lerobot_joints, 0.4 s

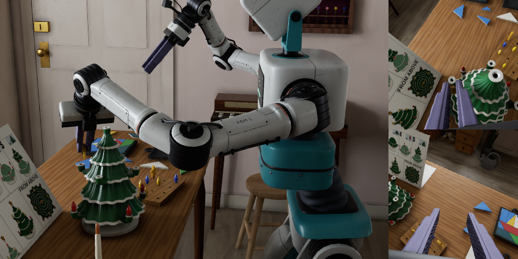R joints 88 55 -44 118 -100 102 41, 493 -239 393, 62 16 -77, 25 -97 0, 52. L joints 79 34 -59 76 -89 79 -28, 616 113 240, 24 -54 -81, -91 -41 0, 12. Torso joints 314. Base. Camera 244 1419 689, 6 -96 -29, -100 -6 1
{"right_j1.pos": 87.8, "right_j2.pos": 55.5, "right_j3.pos": -43.8, "right_j4.pos": 117.9, "right_j5.pos": -99.7, "right_j6.pos": 101.6, "right_j7.pos": 41.1, "right_grip.pos": 40, "left_j1.pos": 78.9, "left_j2.pos": 34.2, "left_j3.pos": -59.4, "left_j4.pos": 75.5, "left_j5.pos": -88.6, "left_j6.pos": 79.1, "left_j7.pos": -28.0, "left_grip.pos": 9, "t1.pos": 314.4, "forward.pos": 0.0, "left.pos": 0.0, "turn_left.pos": 0.0}

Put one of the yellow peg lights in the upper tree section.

{"right_j1.pos": 87.8, "right_j2.pos": 55.5, "right_j3.pos": -43.8, "right_j4.pos": 117.8, "right_j5.pos": -99.7, "right_j6.pos": 101.6, "right_j7.pos": 41.1, "right_grip.pos": 40, "left_j1.pos": 78.8, "left_j2.pos": 32.6, "left_j3.pos": -59.9, "left_j4.pos": 74.1, "left_j5.pos": -89.3, "left_j6.pos": 78.3, "left_j7.pos": -28.1, "left_grip.pos": 0, "t1.pos": 314.4, "forward.pos": -0.3, "left.pos": -0.1, "turn_left.pos": 0.0}
